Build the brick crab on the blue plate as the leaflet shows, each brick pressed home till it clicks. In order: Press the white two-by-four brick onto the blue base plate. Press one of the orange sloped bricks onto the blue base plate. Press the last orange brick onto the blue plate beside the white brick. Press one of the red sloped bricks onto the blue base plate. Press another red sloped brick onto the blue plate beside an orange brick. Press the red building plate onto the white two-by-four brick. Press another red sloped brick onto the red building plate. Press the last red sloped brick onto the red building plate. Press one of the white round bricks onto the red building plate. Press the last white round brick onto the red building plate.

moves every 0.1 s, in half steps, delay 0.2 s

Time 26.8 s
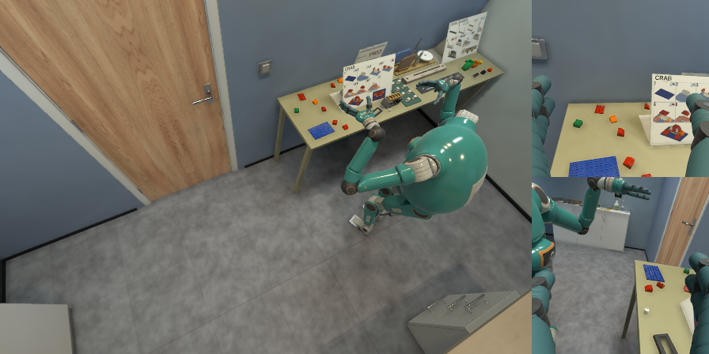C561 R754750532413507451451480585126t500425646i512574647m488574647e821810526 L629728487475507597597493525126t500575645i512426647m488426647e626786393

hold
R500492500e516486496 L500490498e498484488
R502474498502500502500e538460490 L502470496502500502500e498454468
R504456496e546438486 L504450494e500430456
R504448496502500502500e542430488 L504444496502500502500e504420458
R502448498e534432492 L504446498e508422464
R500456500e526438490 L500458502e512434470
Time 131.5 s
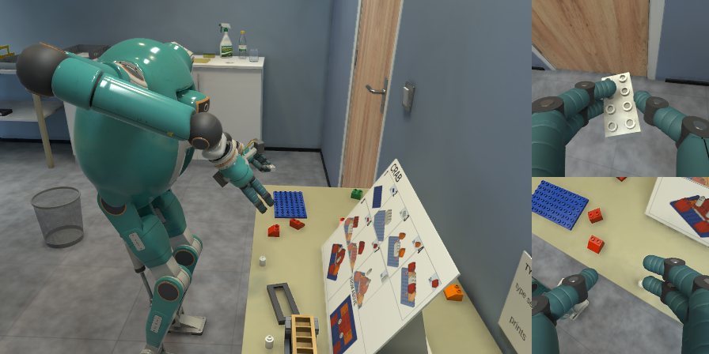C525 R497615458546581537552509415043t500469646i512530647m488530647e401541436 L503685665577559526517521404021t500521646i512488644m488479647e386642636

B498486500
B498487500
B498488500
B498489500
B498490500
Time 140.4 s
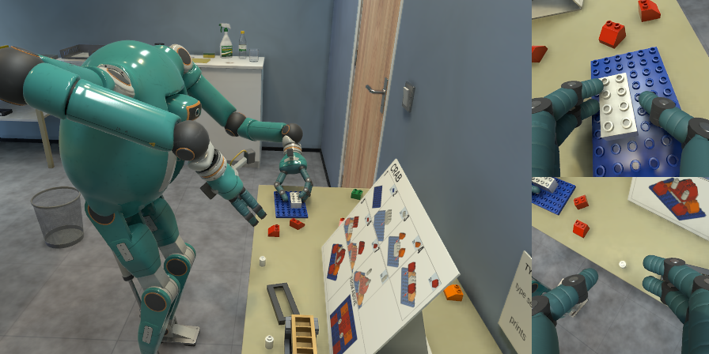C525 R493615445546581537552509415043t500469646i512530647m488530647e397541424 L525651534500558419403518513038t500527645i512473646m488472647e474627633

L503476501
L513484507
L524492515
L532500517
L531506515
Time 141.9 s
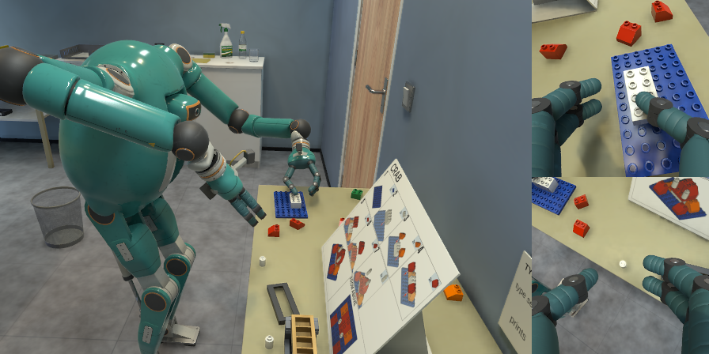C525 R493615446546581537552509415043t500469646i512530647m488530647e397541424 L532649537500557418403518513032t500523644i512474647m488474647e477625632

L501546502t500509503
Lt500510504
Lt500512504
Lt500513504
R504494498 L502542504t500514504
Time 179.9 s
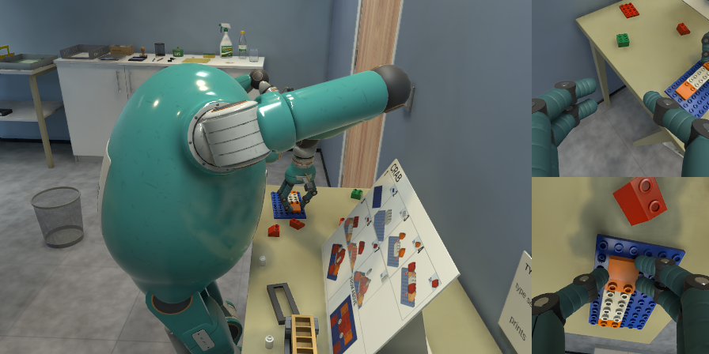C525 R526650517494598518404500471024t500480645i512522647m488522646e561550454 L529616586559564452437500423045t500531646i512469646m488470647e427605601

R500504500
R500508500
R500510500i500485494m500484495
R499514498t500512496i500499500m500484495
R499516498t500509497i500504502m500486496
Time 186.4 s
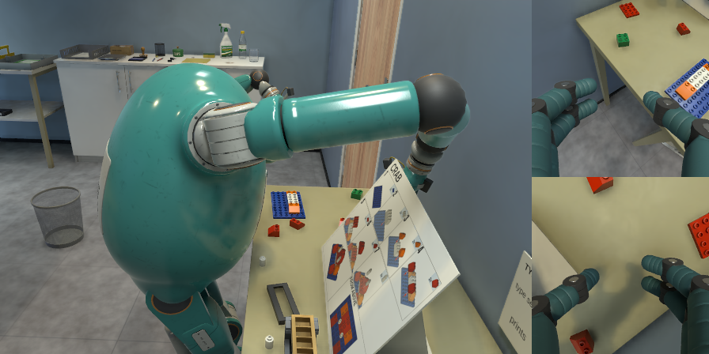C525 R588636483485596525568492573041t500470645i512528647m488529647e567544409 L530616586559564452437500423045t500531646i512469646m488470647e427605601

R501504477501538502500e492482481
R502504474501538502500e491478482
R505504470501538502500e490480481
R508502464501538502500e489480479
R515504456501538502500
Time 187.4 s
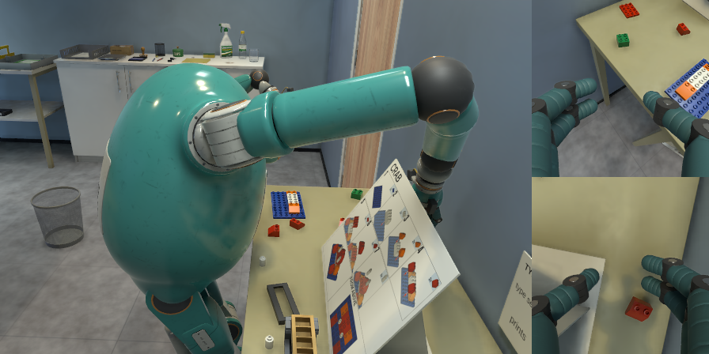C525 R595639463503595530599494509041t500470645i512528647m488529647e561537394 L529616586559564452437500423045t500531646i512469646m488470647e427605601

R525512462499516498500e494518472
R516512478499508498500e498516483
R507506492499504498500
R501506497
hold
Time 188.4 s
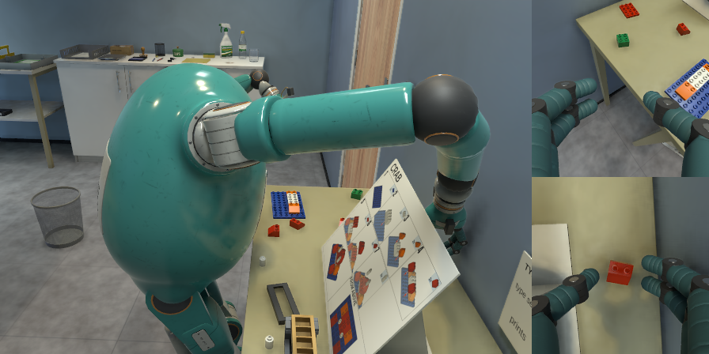C525 R603645451510595529599492492041t500470645i512528647m488529647e561544388 L529616586559564452437500423045t500531646i512469646m488470647e427605601

R500524500
R500516500
R500510500
hold
hold
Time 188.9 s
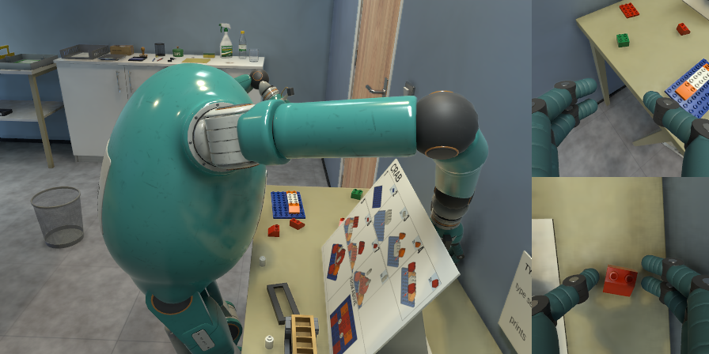C525 R603652452510595530599492492041t500470645i512528647m488529647e563548390 L529616586559564452437500423045t500531646i512469646m488470647e427605601

hold
R499498498t500501500i500498500m500499500
R499500498498500501500t500505499i500495499m500496499
R499500498t500507500i500495500m500492500
Rt500509500i500495500m500495500
Rt500504500i500496500m500496500
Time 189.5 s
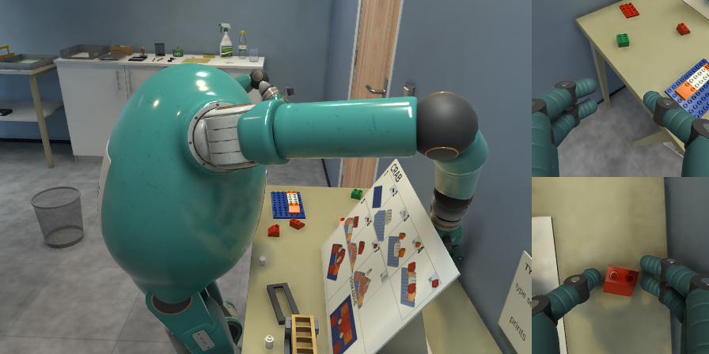C525 R603653451510595529599492492034t500474645i512525646m488525646e563548390 L529616586559564452437500423045t500531646i512469646m488470647e427605601

Rt500504500i500495500m500495500
Rt500501500i500499500m500499500
Rt500507498i500496499m500495499
Rt500512496i500493497m500491497
Rt500515495i500490497m500488496
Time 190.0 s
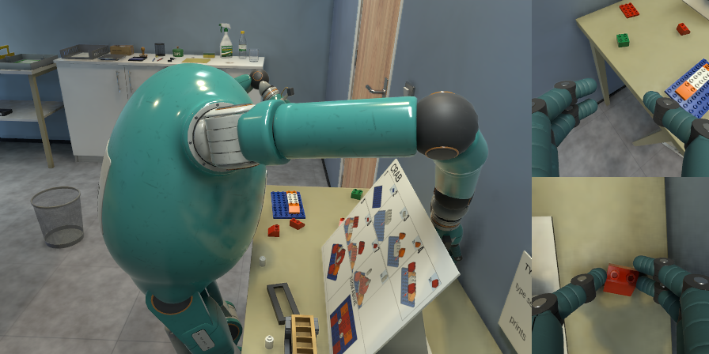C525 R603652451510595529599492492026t500478645i512520646m488523647e563547390 L529616586559564452437500423045t500531646i512469646m488470647e427605601

R500494500t500512495
R499488503500498500500t500512496i500494499m500484495
R496476509500492500500m500482495
R491470516500484500500
R485468526497472499500t500510497i500501500m500484496
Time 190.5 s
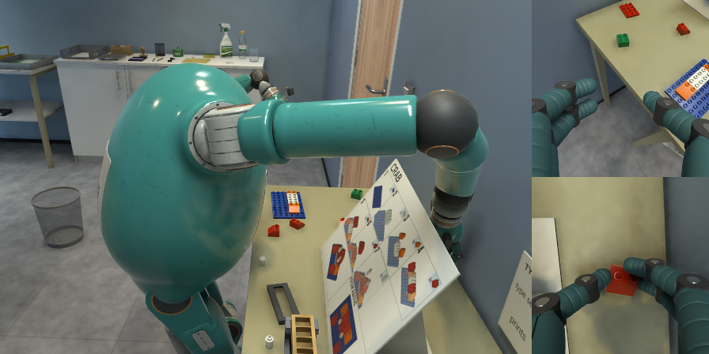C525 R603650452509595529600492494017t500483644i512510643m488524647e562546389 L530616586559564452437500423045t500531646i512469646m488470647e427605601

R480472535496464500500t500508497m500486496e505490518
R481478540496462500500t500507498i500503501m500487496e508494523
R481484540497462499500t500505498i500503501m500488496e508500523
R480488538497462499500i500503501m500488497e508502523
R480490538497462499500t500505498m500489497
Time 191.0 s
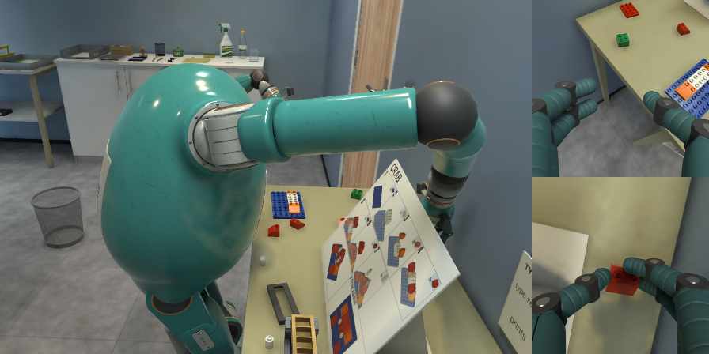C525 R597643461501596528596492525019t500482645i512512644m488524647e563544393 L529616586559564452437500423045t500531646i512469646m488470647e427605601

R479494536496464502500t500507498m500487496
R480492538496464502500t500508497i500499500m500486496
R480492538497462499500t500509497
R480494538497462499500m500486496
R479496536496462500500
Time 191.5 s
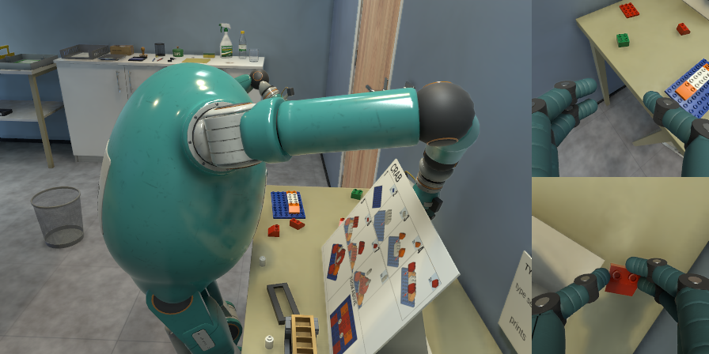C525 R591641472492597524581493557020t500481645i512513644m488524647e566546400 L530616586559564452437500423045t500531646i512469646m488470647e427605601

R480498538496462500500e509502543
R480498538497462499500
R480496538497462499500t500507498
R479496536496464500500m500487496
R479498536496464500500i500501500
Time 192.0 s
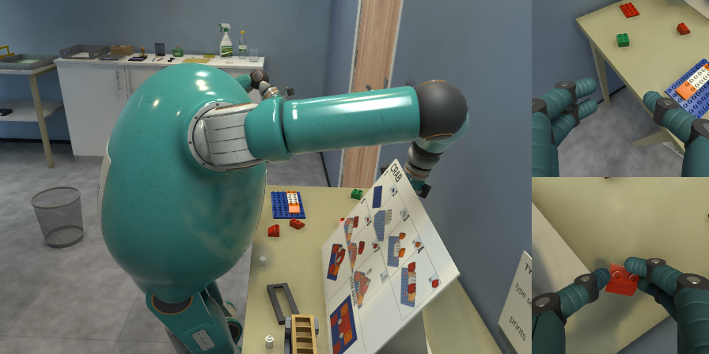C525 R585640482485597517556494583019t500482645i512512644m488524647e568548411 L529616586559564452437500423045t500531646i512469646m488470647e427605601

R480500538496462500500
R479500536496462500500
R477500537496462502500m500488497e500504547
R479500536497462499500
R478500535497462499500m500487496
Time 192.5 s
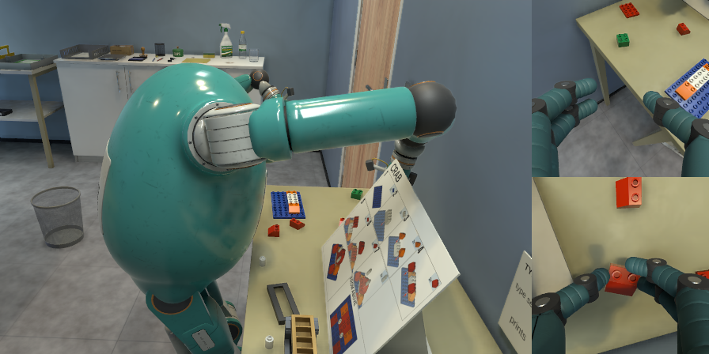C525 R579639491480598507524498597020t500481645i512513644m488523647e569550423 L530616586559564452437500423045t500531646i512469646m488470647e427605601

R478498535496464500500
R477502533496464500500
R477502533497462499500
R477500533497462499500
R476500531496462500500e489502547
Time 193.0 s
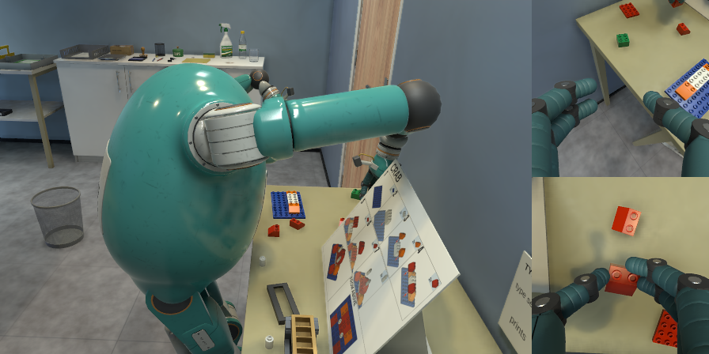C525 R573640500480598497488501599020t500481645i512513644m488523647e568553436 L530616586559564452437500423045t500531646i512469646m488470647e427605601

R477502528496462500500e488502545
R476504524497464499500e489504538
R477502521499464498500e489504531
R477502517498462501500e490502528
R477504512498462501500
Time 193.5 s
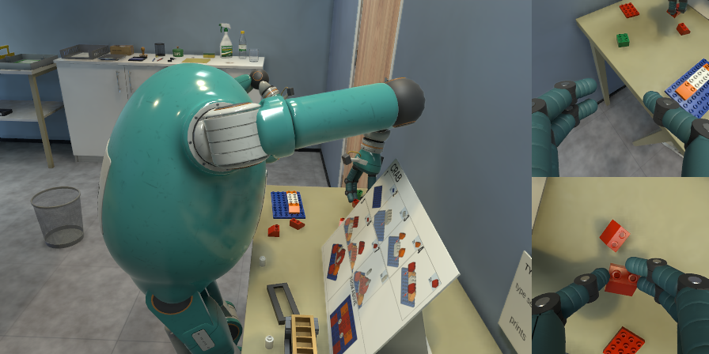C525 R566640507484598488454504589020t500481645i512513644m488523647e565554447 L530616586559564452437500423045t500531646i512469646m488470647e427605601

R481504508499464498500
R489500506499478498500
hold
hold
hold
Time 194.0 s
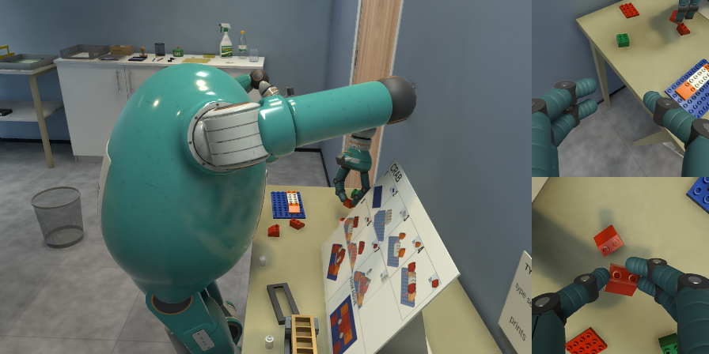C525 R562641509488598483434505575020t500481645i512513644m488523647e563554451 L529616586559564452437500423045t500531646i512469646m488470647e427605601

R495502498500484500500
R488502499500468500500
R488502502498462501500
R490500503497462499500e492494515
R490500503496462500500e492492515
R492498502496462500500e493496513
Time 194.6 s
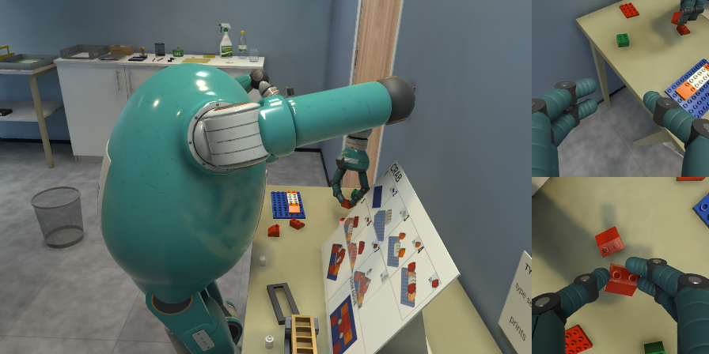C525 R561641509492598480419505559020t500481645i512513644m488523647e562554453 L529616586559564452437500423045t500531646i512469646m488470647e427605601

R494500501496462502500e494500510
R495498503498462501500
R492500502496462500500
R493500504496464500500
R496500505496464502500
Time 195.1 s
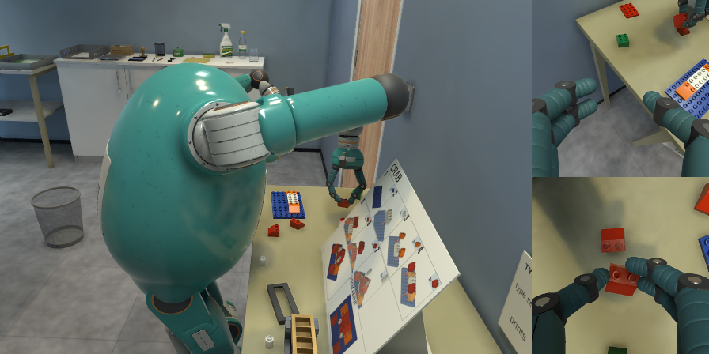C525 R559641510499597476404506526020t500481645i512513644m488523647e560554456 L529616586559564452437500423045t500531646i512469646m488470647e427605601

R496500505496462502500
R494502506496462502500e494494510
R493502508498462501500
R485502510496462502500
R474502511496462502500
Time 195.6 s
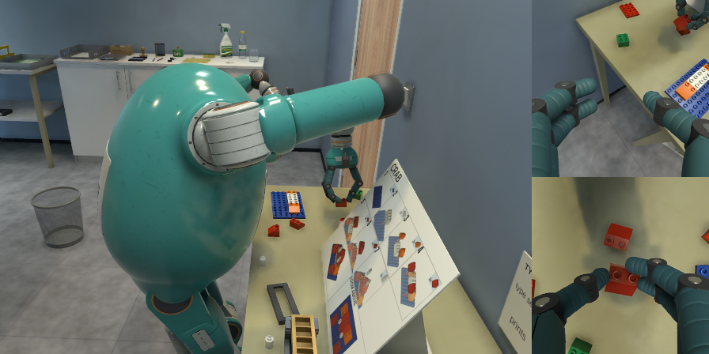C525 R557641511507596474401505491020t500481645i512513644m488523647e559553459 L530616586559564452437500423045t500531646i512469646m488470647e427605601

R467500511496464502500
R464496508496464502500
R461492507495462503500
R463492506494462501500e485484519
R464492505496464500500
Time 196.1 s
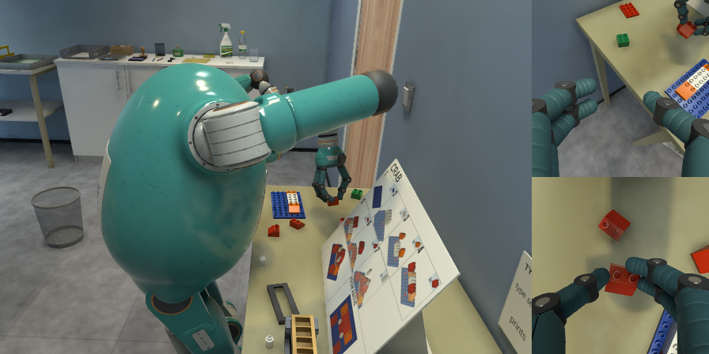C525 R550641513515596475410503457020t500481645i512513644m488523647e556552463 L529616586559564452437500423045t500531646i512469646m488470647e427605601

R464492505496464502500
R464492505496462502500
R466492504496462502500
R466492504496462502500
R465492503496462502500
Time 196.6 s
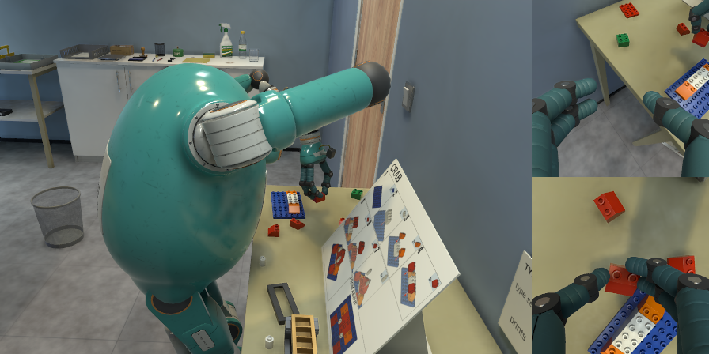C525 R540638515523595478431500428020t500481645i512513644m488523647e553549467 L530616586559564452437500423045t500531646i512469646m488470647e427605601

R465494503496464500500e485486515
R465494503496464500500e483486516
R466494504496462502500e486490512
R466496504496462502500e490494510
R468498504496462502500e490494512
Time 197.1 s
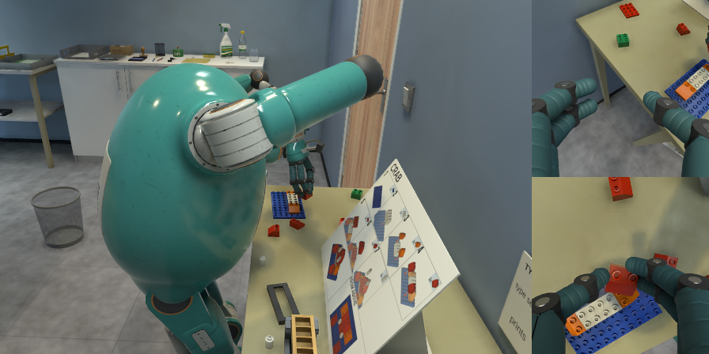C525 R531636516529594484460497408020t500481645i512513644m488523647e550546470 L529616586559564452437500423045t500531646i512469646m488470647e427605601

R468500504496462502500
R466500504496464502500
R465500503496464502500
R467506502497462504500
R470512503499462503500
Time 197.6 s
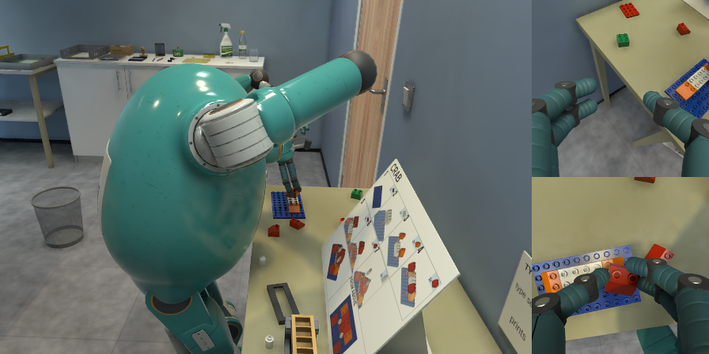C525 R522636517531595492495494400020t500481645i512513644m488523647e547545473 L530616586559564452437500423045t500531646i512469646m488470647e427605601

R470520503498466501500
R474526502498472501500
R485528501498482501500
R494524501498492501500
R500514500
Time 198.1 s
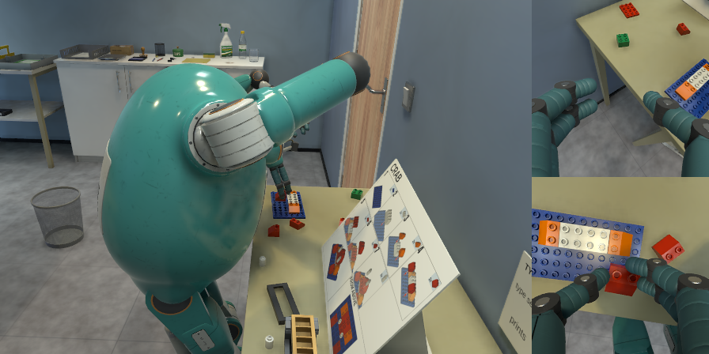C525 R514641518531595501525492404020t500481645i512513644m488523647e545548476 L529616586559564452437500423045t500531646i512469646m488470647e427605601

R500504500
hold
hold
R499500503497496504500
R497502506495494507500
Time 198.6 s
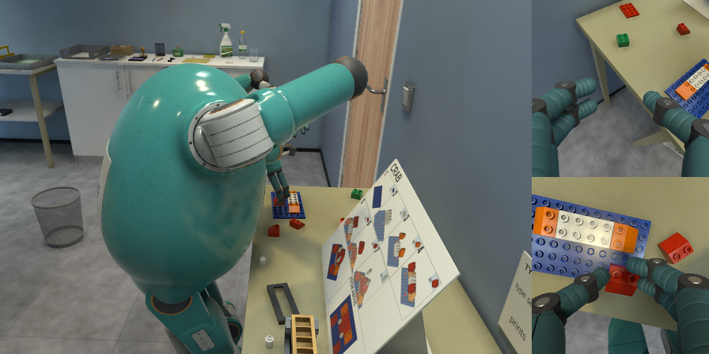C525 R513643518531595500527492404020t500481645i512513644m488523647e545549477 L529616586559564452437500423045t500531646i512469646m488470647e427605601

R498510505
R499520503
R500524500
R500522500
R503516501
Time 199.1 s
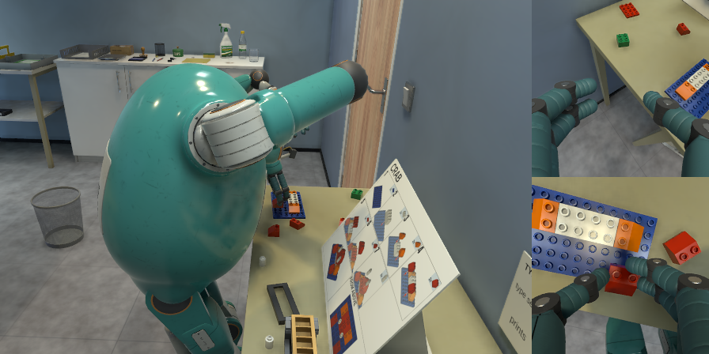C525 R513647519528596499530490405020t500481645i512513644m488523647e545552477 L529616586559564452437500423045t500531646i512469646m488470647e427605601

R503510501
hold
R500502500
R500502500
hold
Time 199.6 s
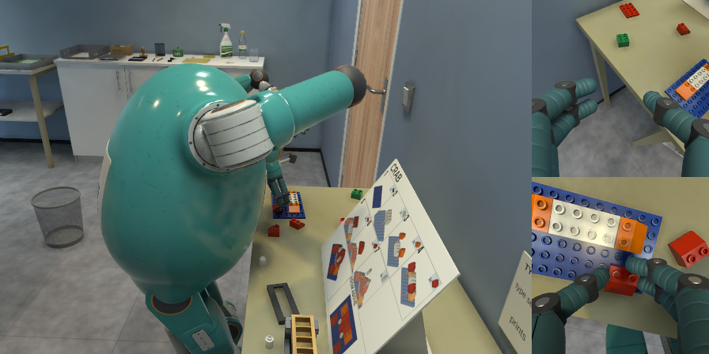C525 R513649519528596499530490405020t500481645i512513644m488523647e545554478 L529616586559564452437500423045t500531646i512469646m488470647e427605601

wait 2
R500502500499500498500
R500502500497500499500
R500502500
R500504500
R500508500
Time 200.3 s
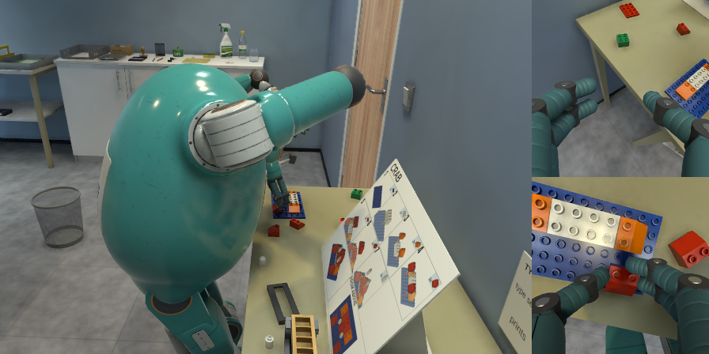C525 R513650519528596498530489405020t500481645i512513644m488523647e544554478 L529616586559564452437500423045t500531646i512469646m488470647e427605601

R500510500
R499514498
R499516498i500499500m500486496e494504506
Rt500508498
Rm500485496
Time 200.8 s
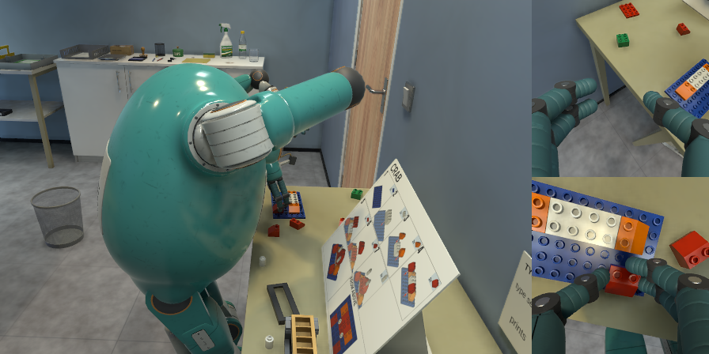C525 R513651519528596498530489405020t500482645i512513644m488523647e544555479 L529616586559564452437500423045t500531646i512469646m488470647e427605601

Ri500499500
Rm500486496
Rt500506499m500490498
R499508498t500502500m500496500
R499504498t500499500i500501500m500501500
R501502497t500498500i500503500m500502500
R502500499t500496500i500504500m500503500
Rt500495500i500505500m500504500
Rt500493500i500509501m500504500
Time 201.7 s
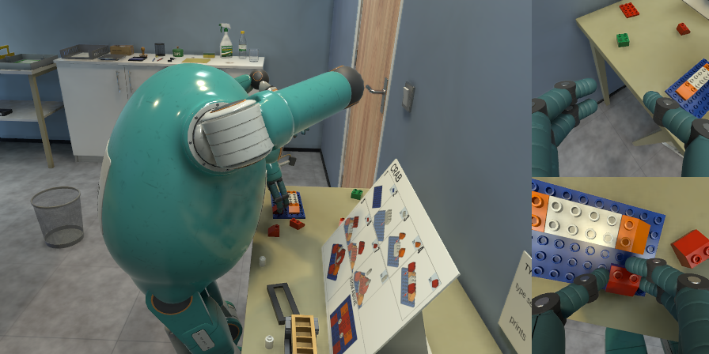C525 R513651519528596498530489405022t500480645i512514645m488526647e544555479 L529616586559564452437500423045t500531646i512469646m488470647e427605601

R500498500i500509502m500501500
Rm500498500
R500492500500502500500i500505501m500497500
R500488500500504500500
R499478498497510499500
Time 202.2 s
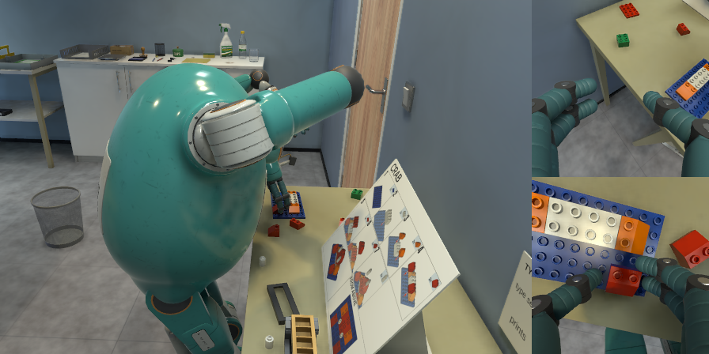C525 R513651519528596498530489405036t500473645i512524646m488528647e544554478 L529616586559564452437500423045t500531646i512469646m488470647e427605601

R499470498496518500500t500497500i500503500m500502500
R501470497494526501500i500503500
R503476496492534502500
R502482495492536502500
R502484495492536502500
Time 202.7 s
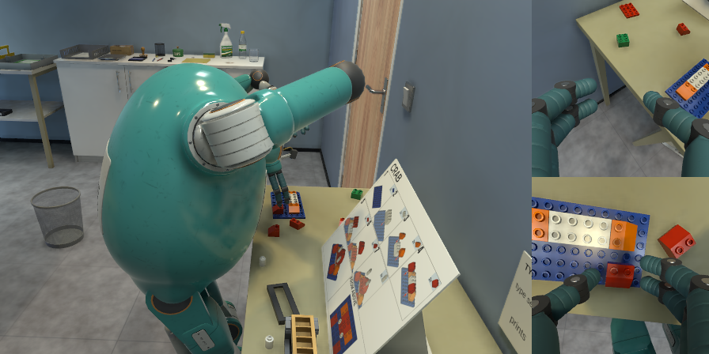C525 R513644518527596490514486402040t500471645i512528646m488528647e544552478 L529616586559564452437500423045t500531646i512469646m488470647e427605601

R502488495491536500500
R500490496491536500500
R500492496491536500500
R502492495491536500500e497502504
R502494495491536500500e496502502
